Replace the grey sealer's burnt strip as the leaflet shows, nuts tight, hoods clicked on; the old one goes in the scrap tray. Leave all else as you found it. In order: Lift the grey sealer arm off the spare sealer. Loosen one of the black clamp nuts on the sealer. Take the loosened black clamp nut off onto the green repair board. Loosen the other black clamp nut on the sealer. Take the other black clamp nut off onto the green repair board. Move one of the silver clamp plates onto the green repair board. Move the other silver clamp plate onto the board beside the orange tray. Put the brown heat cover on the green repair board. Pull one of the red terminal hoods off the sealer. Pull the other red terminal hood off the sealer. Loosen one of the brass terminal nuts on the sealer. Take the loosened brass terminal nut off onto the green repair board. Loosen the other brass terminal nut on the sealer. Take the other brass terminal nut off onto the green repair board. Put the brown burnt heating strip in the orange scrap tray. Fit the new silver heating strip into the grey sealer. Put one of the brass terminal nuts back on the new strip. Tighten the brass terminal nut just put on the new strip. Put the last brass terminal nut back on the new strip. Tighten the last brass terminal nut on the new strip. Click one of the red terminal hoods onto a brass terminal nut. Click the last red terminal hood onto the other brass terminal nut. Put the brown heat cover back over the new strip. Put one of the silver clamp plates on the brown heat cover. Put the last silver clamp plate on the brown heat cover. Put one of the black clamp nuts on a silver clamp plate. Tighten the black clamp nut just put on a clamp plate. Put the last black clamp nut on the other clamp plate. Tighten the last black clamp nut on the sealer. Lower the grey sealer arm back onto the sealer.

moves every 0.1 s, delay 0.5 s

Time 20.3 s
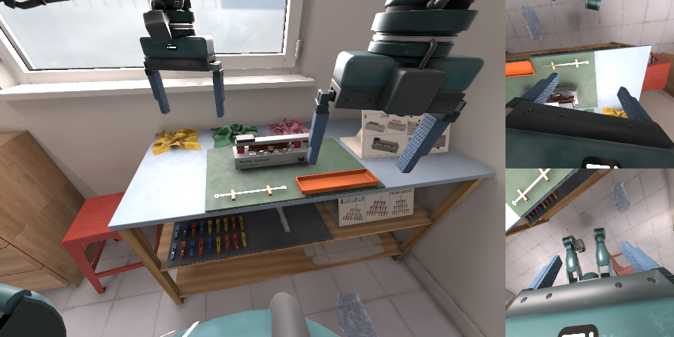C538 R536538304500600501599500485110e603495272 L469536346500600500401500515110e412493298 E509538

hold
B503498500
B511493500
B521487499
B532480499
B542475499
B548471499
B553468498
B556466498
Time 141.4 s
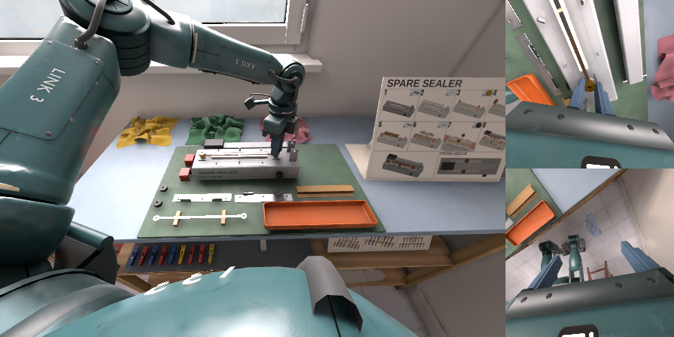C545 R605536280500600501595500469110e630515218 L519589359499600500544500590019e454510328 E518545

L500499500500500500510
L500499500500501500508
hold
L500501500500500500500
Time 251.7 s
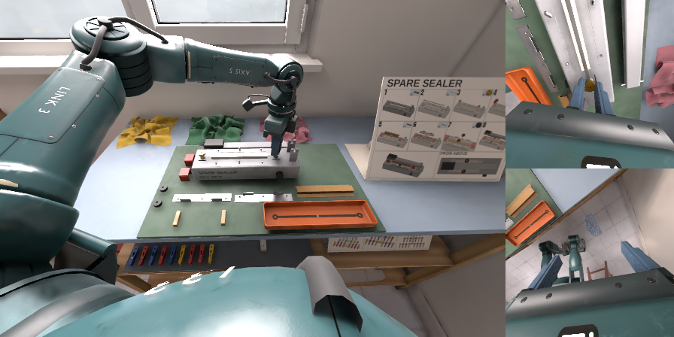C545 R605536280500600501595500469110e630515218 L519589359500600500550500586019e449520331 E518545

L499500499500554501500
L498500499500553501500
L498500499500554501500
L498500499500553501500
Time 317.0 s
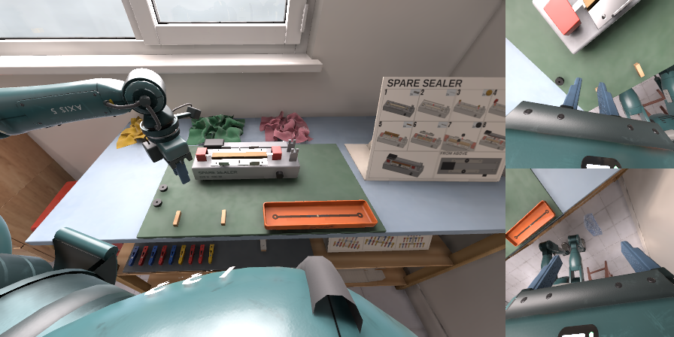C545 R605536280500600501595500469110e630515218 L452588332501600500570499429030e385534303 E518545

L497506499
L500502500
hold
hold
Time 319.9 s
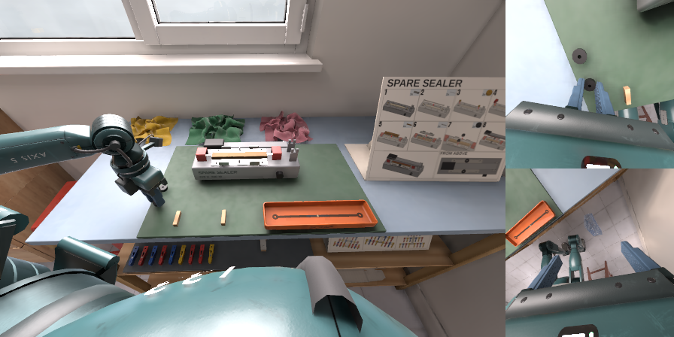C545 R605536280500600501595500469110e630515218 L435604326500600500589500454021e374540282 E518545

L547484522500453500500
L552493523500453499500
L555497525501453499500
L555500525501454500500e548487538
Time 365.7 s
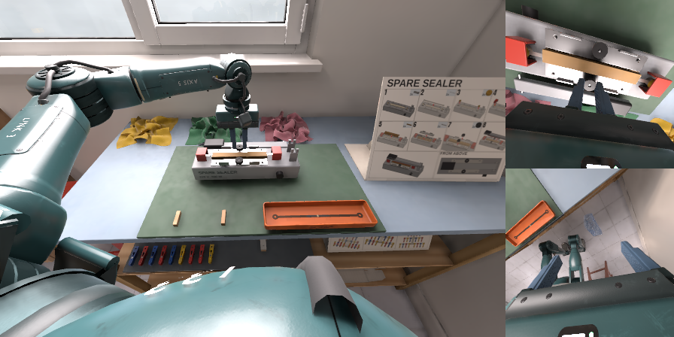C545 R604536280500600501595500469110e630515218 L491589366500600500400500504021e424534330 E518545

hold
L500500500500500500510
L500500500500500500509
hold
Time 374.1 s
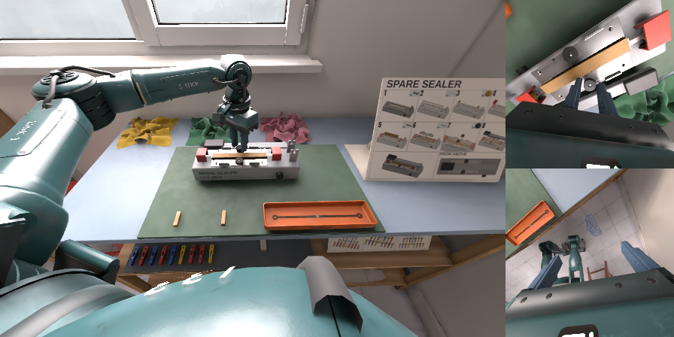C545 R605537280500600501595500469110e630515218 L491590366499600500422499562029e424536330 E518545

L500500500500447500500
L500500500500447499500
L500500500501447499500e500497500
L500500500501447500500
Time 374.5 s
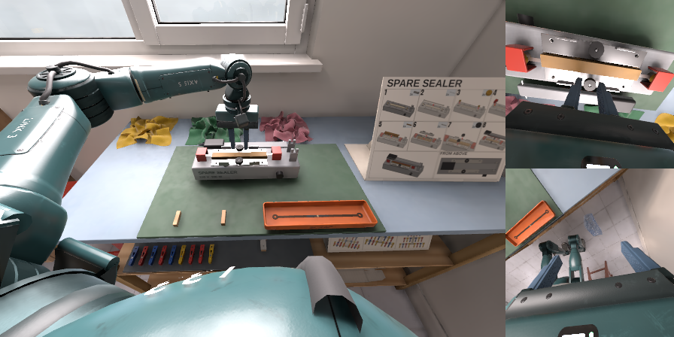C545 R604536280500600501595500469110e630515218 L491589366500600501400500495029e424534330 E518545

L500500500500448500500
L500500500500447499500
L500500500500447499500
L500500500501447500500
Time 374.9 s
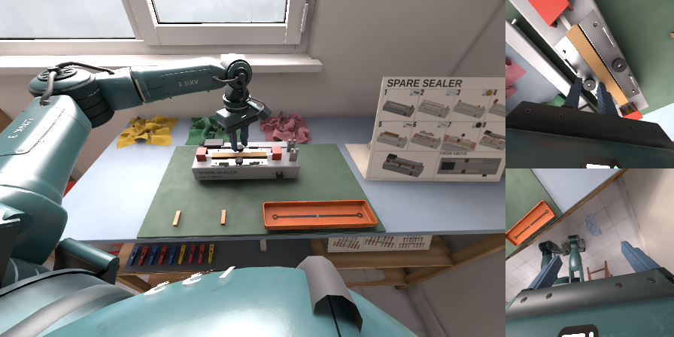C545 R605536280500600501595500469110e630515218 L491589366499600500433500426029e424534330 E518545

L500500500500447500500e501495500
L500500500500447500500
L500500500501448500500
L500501500501448500500
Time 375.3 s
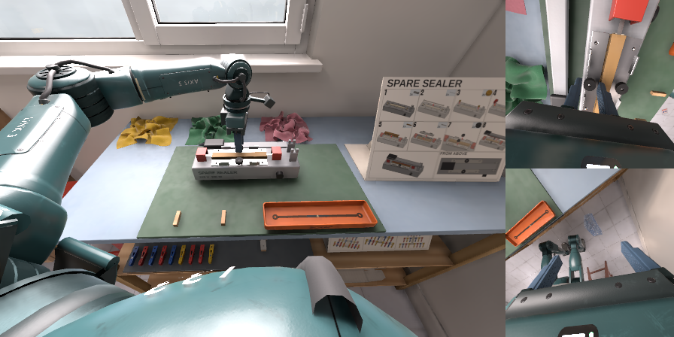C545 R605536280500600501595500469110e630515218 L491589366499600500503500400029e424534330 E518545

L500500500500447500500
L500500500500448499500
L500500500501447500500
L500500500501447500500e501496500
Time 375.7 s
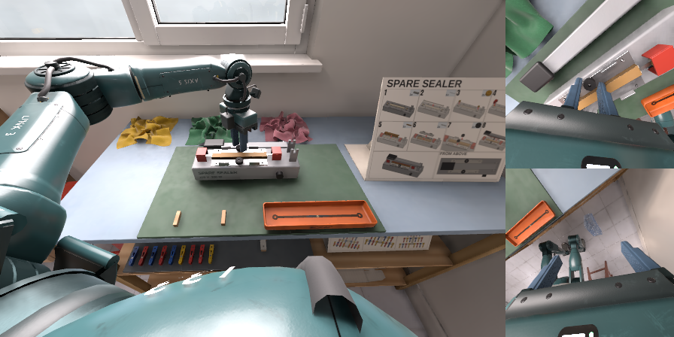C545 R605536280500600501595500469110e630515218 L491590366499600500572500431029e425533330 E518545

L500500500500448500500
L500499500500451499500
L500500500500468500500
L500500500
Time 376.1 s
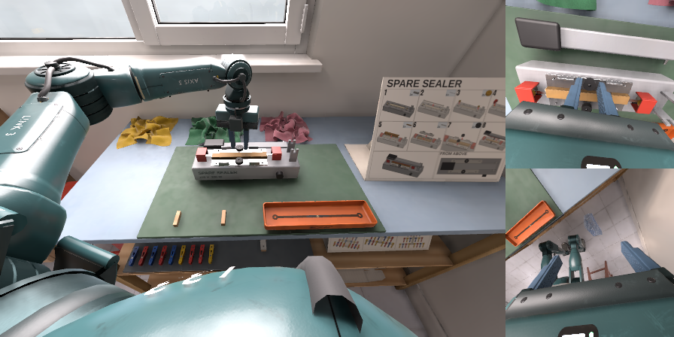C545 R605536280500600501595500469110e630515218 L491590366499600500600501501029e424533330 E518545

L500500500500498500500
L500500500500500500471
hold
hold
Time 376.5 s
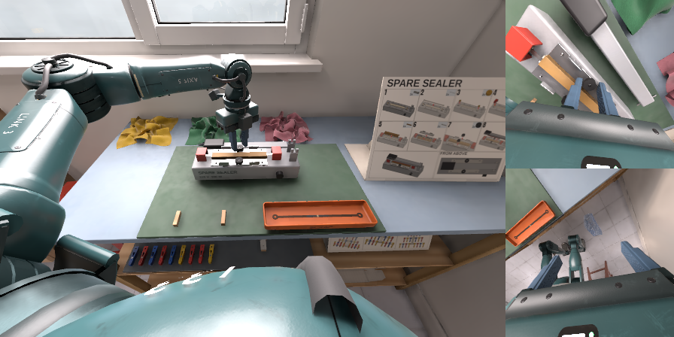C545 R605536280500600501595500469110e630515218 L491589366500600500575500566029e424531330 E518545

hold
hold
hold
L500500500500521500500
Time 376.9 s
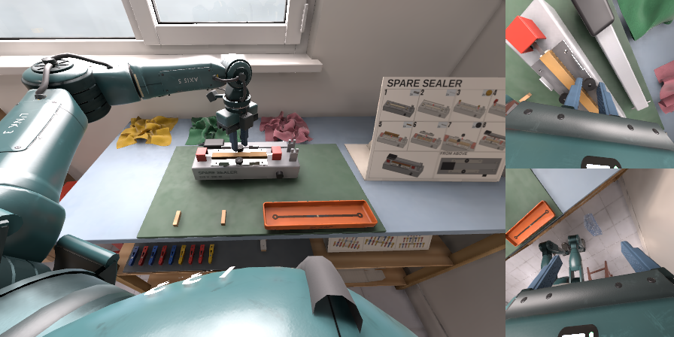C545 R605536280500600501595500469110e630515218 L491589366499600500572501570024e425531330 E518545

L500500500500543500500
L500500500500552500500
L500500500499552500500
L500500500499553500500e500500500
L500500500500552500500
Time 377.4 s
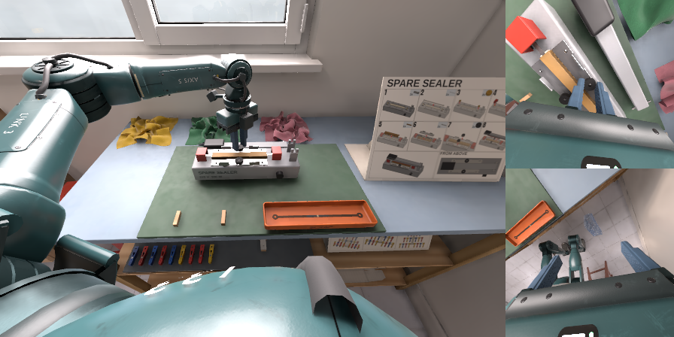C545 R605536280500600501595500469110e630515218 L491589366499600500574501568021e425531330 E518545

L500500500500553500500
L500500500500553500500
L500500500500552501500
L500500500500553501500
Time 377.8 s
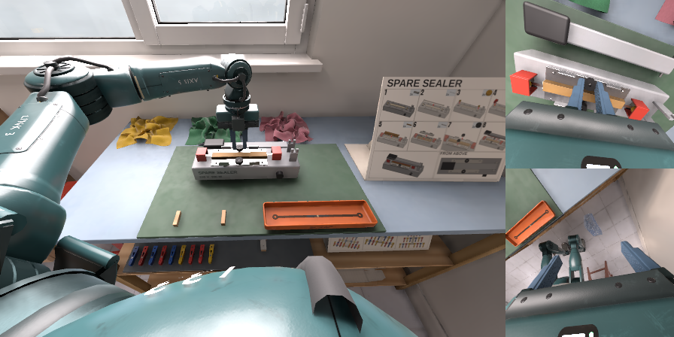C545 R605536280500600501595500469110e630515218 L491589366499600499600501499021e424533330 E518545

L500500500500553500500
L500500500500550500500e500498500
L500500500499540500500
L500500500499528500500
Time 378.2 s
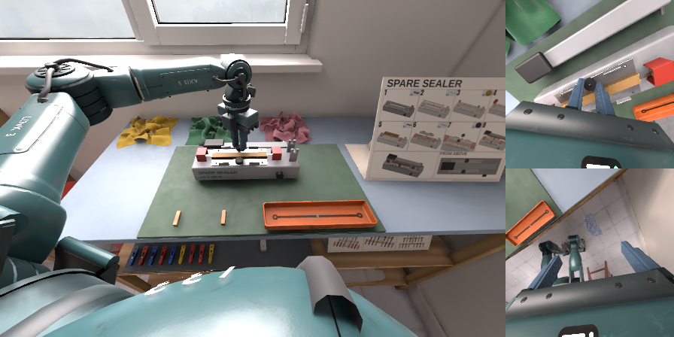C545 R605536280500600501595500469110e630515218 L491590366499600500572500430021e424533330 E518545

L500500500500523500500
L500500500500522500500
L500500500500521500500
L500500500500521500500
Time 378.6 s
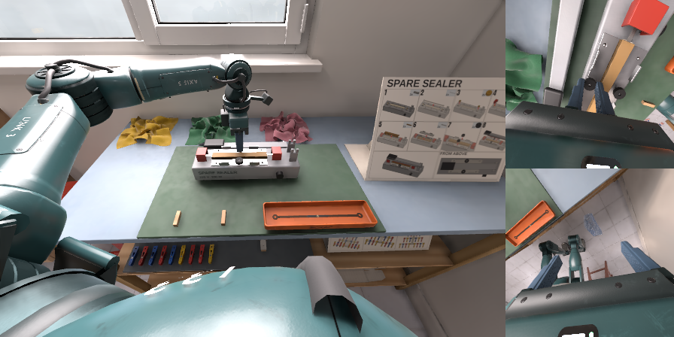C545 R605536280500600501595500469110e630515218 L491589366499600500506500400021e424533330 E518545

L500500500500521500500
L500500500500521501500
L500500500500522501500
L500500500500521500500
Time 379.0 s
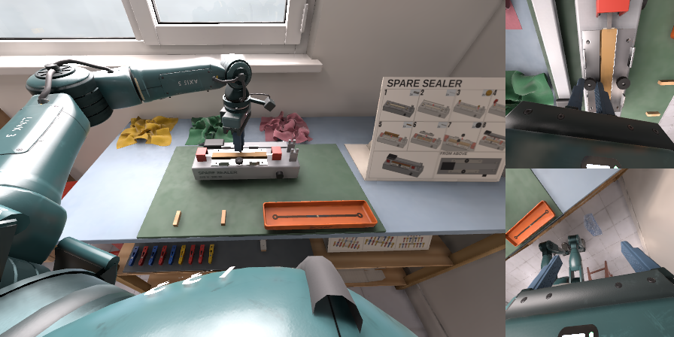C545 R605536280500600501595500469110e630515218 L491589366499600500472500404021e424534330 E518545

L500500500499516500500
L500500500500497500500
hold
hold
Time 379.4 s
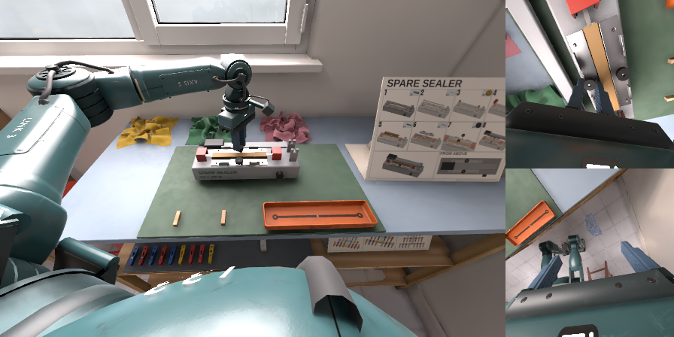C545 R605536280500600501595500469110e630515218 L491589366499600501444500417021e424534330 E518545

hold
hold
L500500500500499500510
hold
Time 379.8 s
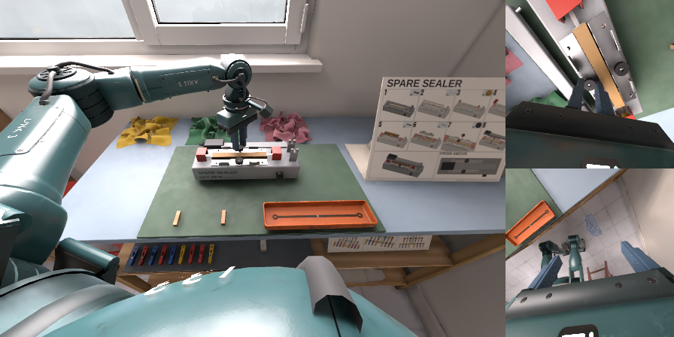C545 R605536280500600501595500469110e630515218 L491589366499600500437500423021e424534330 E518545

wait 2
L500499501
L500496502500498500500
L500491504500494500517
L500484512500486500500
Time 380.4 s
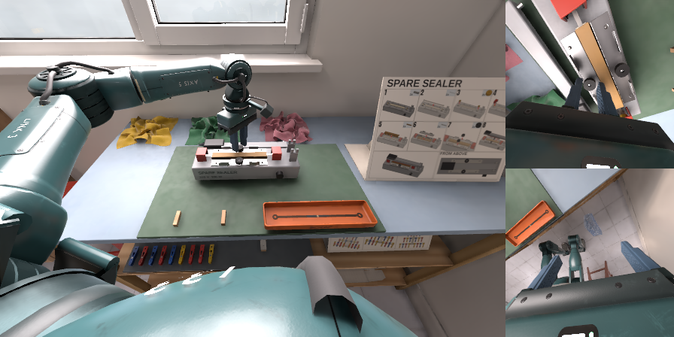C545 R605536280500600501595500469110e630515218 L491590366499600500437500422031e424534330 E518545

L501481520500477499500
L501488527500468499500
L501501530500464500500
L501518527500468500500
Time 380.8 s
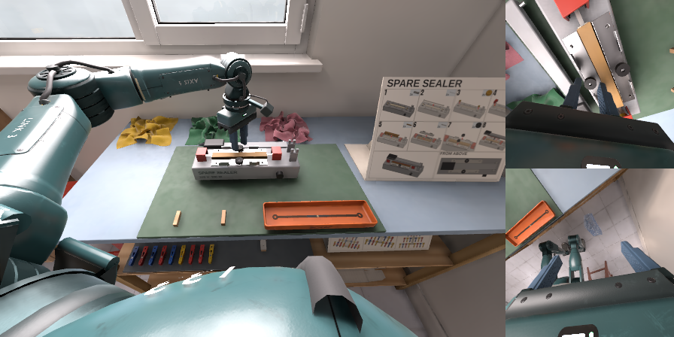C545 R605536280500600501595500469110e630515218 L491588366499600500439500421031e424534330 E518545

L500530520500476500500
L500532512500486500500
L500526505501494500500
L500516501
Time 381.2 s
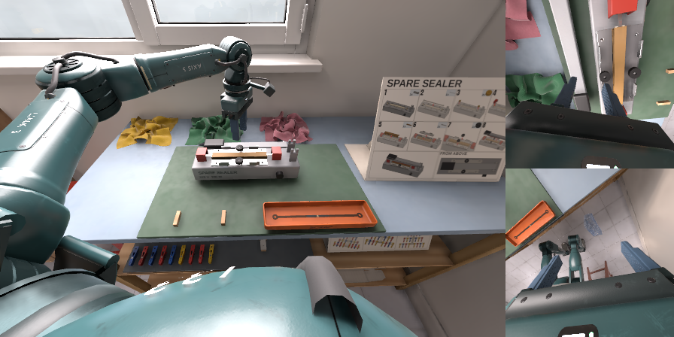C545 R605536280500600501595500469110e630515218 L491583376500600500472500404048e429532331 E518545

L500509500
L500503500500500500500
L500501500
hold
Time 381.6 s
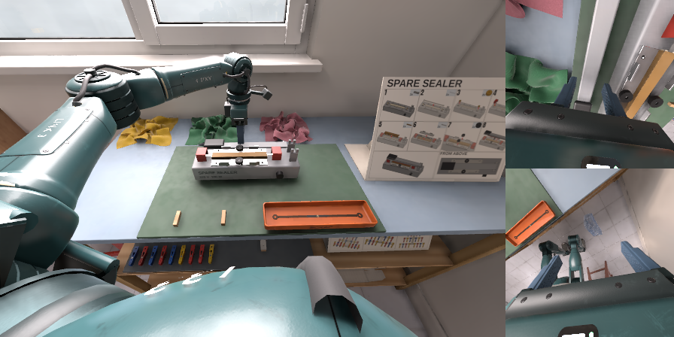C545 R605536280500600501595500469110e630515218 L491594383500600499503499400048e435536333 E518545

hold
hold
hold
hold
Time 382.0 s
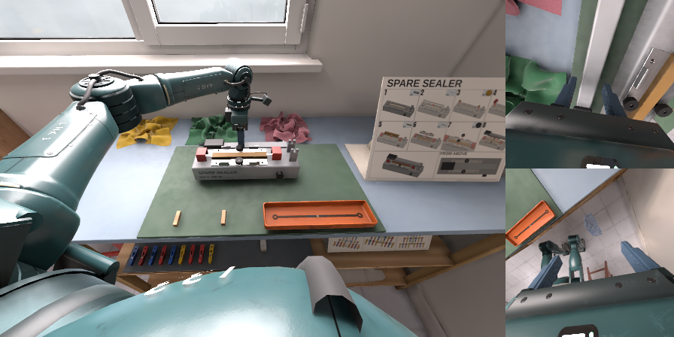C545 R605536280500600501595500469110e630515218 L491597383500600500503500400048e435538333 E518545

L500504500
L501509500
L501515500
L501517500
L500514500
L500508500
L500503500
hold
L500500500500500500460
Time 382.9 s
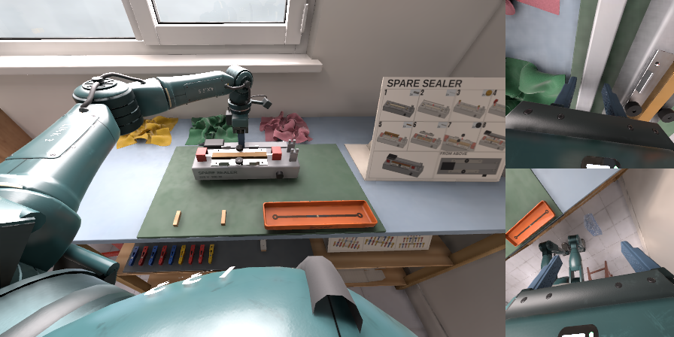C545 R605536280500600501595500469110e630515218 L491601383500600500503500400048e435540333 E518545

L500500500500500500460
L500500500500500500460
L500500500500500500463
hold
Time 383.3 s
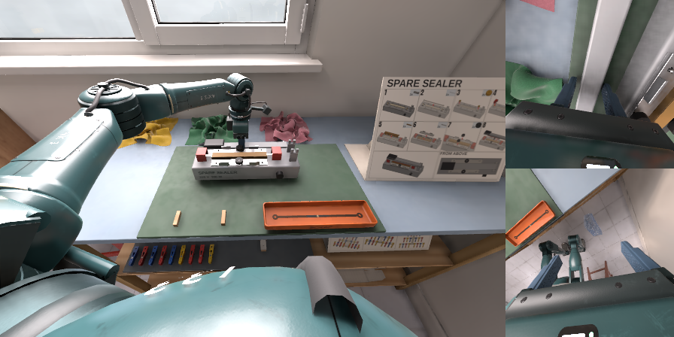C545 R605536280500600501595500469110e630515218 L491605383500600500503500400048e436542333 E518545

hold
hold
hold
L500496500
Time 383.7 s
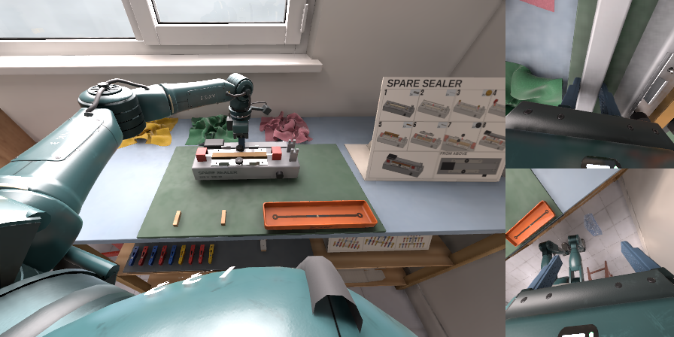C545 R605536280500600501595500469110e630515218 L491605383500600500503500400034e436542333 E518545

L500491500
L501480500
L501471499
L500463497
L500459492
L501461481
L501467470e482480494
L500478460e478485493
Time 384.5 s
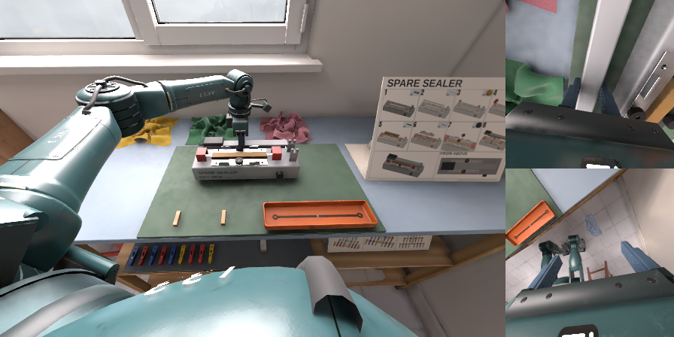C545 R605536280500600501595500469110e630515218 L492601383500600500503500400034e435540333 E518545

L500489455
L501500462
L501506472
L501508485
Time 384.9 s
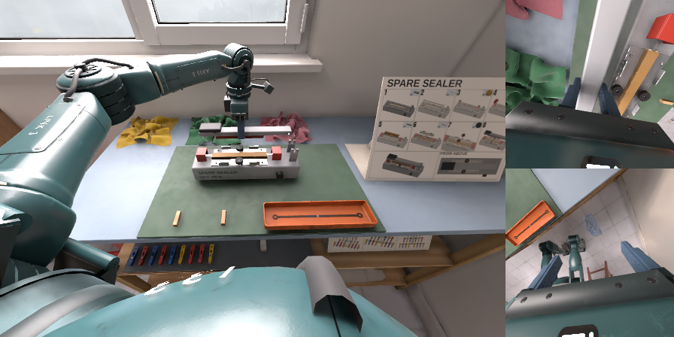C545 R605536280500600501595500469110e630515218 L492585379500600500503500400034e432533332 E518545

L500506495
hold
L500500500
hold
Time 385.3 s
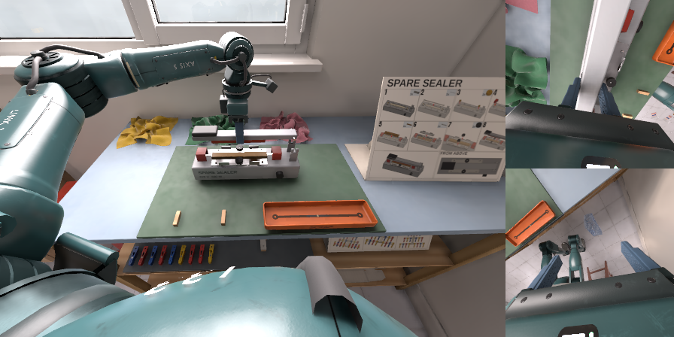C545 R605536280500600501595500469110e630515218 L492580361500600500503500400034e423530330 E518545

hold
hold
hold
hold
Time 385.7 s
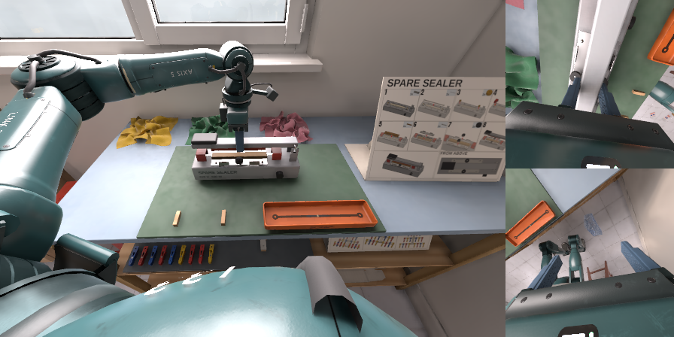C545 R605536280500600501595500469110e630515218 L492582358499600500503500400034e422530329 E518545

hold
L501501500
L502502500
L501504500
L500504500
L500504500
L500504500
L500504500
L500504499
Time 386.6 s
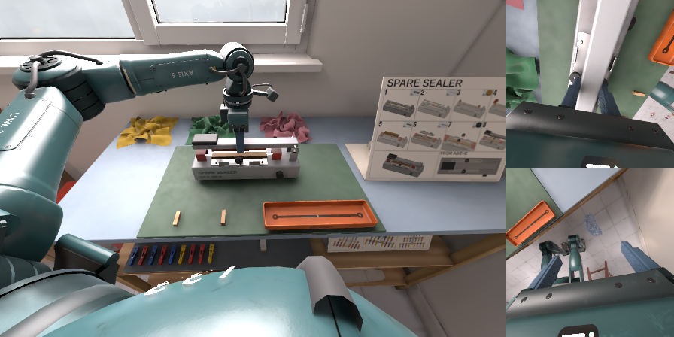C545 R605536280500600501595500469110e630515218 L492583358500600500503500400034e423531330 E518545

L500503500
L500502500
hold
L500501500500501500500
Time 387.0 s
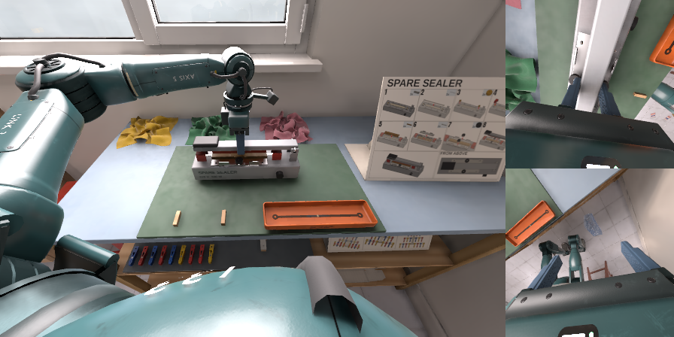C545 R605536280500600501595500469110e630515218 L492585359500600500503500400034e423532330 E518545

hold
hold
L500499500500500500500
hold
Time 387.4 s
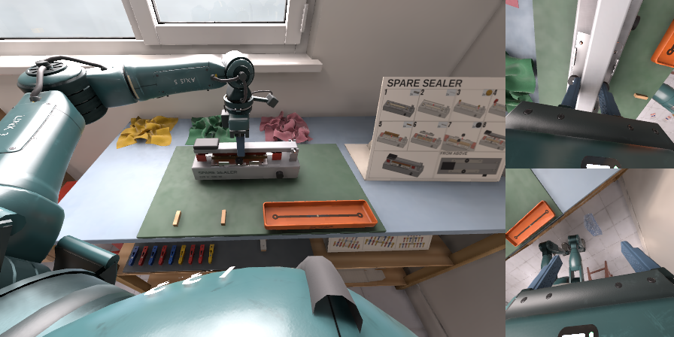C545 R605536280500600501595500469110e630515218 L492587359500600500503500400034e423532330 E518545

hold
hold
L500500500500500500514
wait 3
L500499500
L500497500
L500492500
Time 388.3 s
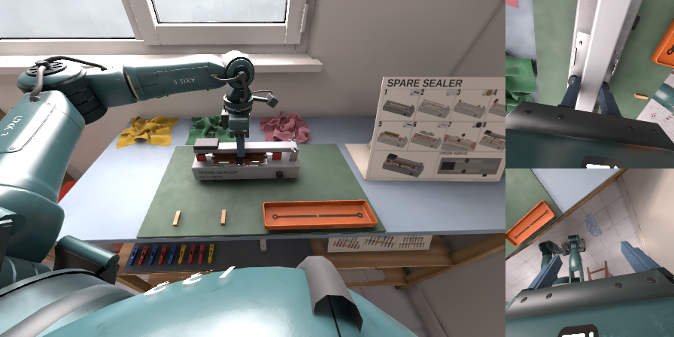C545 R605536280500600501595500469110e630515218 L492586358500600500503500400040e423532330 E518545

L500485500
L497478498
L493472494
L488468490
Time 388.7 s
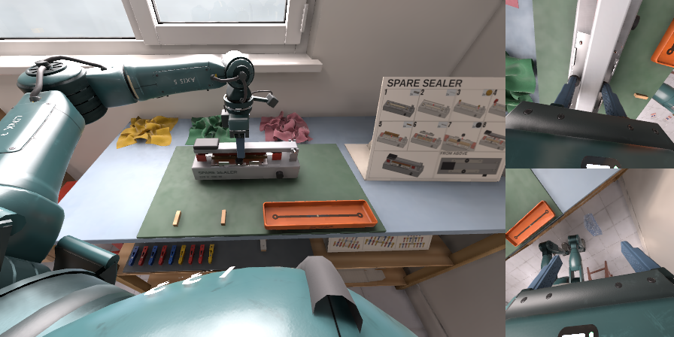C545 R605536280500600501595500469110e630515218 L492586358500600500503500400048e423532330 E518545

L482464486
L479462484500500499500
L478464483
L481470485
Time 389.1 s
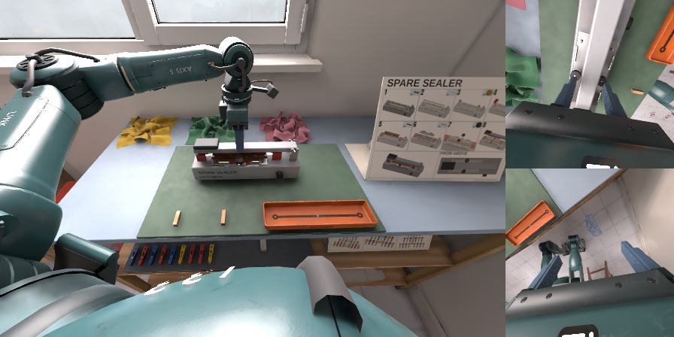C545 R605536280500600501595500469110e630515218 L491577358500600500503500400048e422529329 E518545

L487478489
L492487494
L496494497
hold
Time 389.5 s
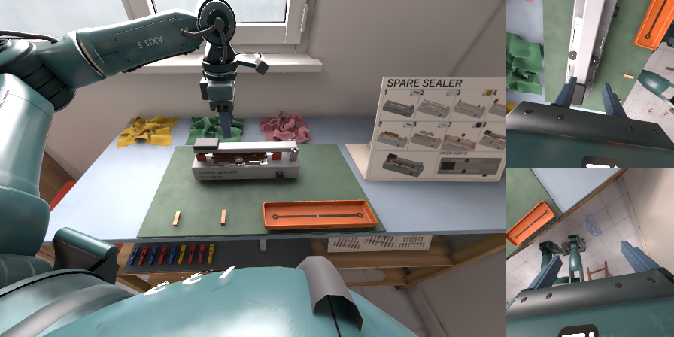C545 R605536280500600501595500469110e630515218 L484564352501600500503500400048e416525326 E518545

hold
hold
hold
hold
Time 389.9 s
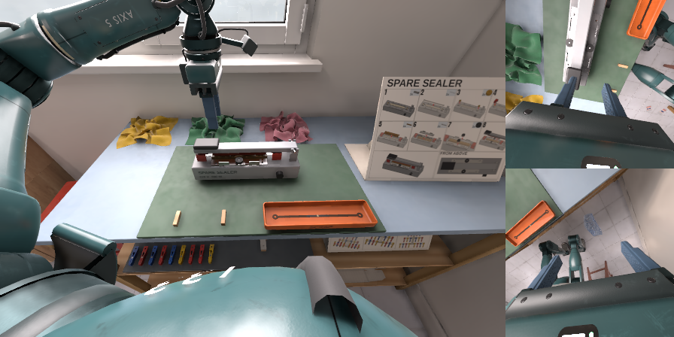C545 R605536280500600501595500469110e630515218 L479555348501600500503500400048e411522323 E518545

hold
hold
hold
hold
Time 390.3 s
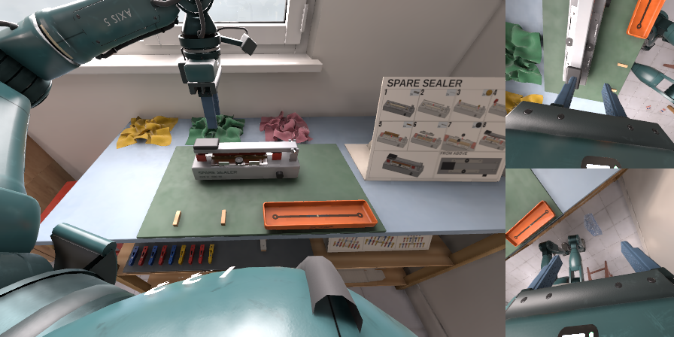C545 R605536280500600501595500469110e630515218 L479555348500600500503500400048e410521322 E518545

hold
hold
hold
